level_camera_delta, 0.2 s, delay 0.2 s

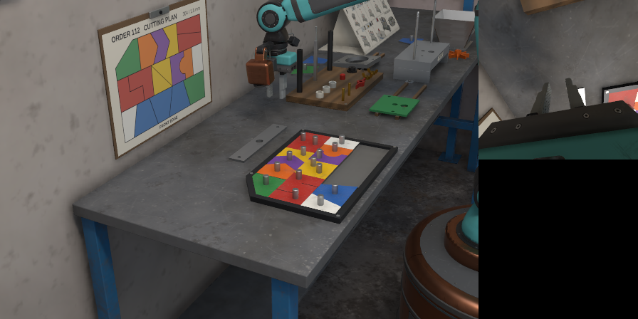R 83 610 1673, 0 100 -1, 87 -1 -48, 30. Base. Camera 1465, -2 44 90, 100 4 0

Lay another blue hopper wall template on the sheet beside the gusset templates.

R487501637501501500500 B500500500
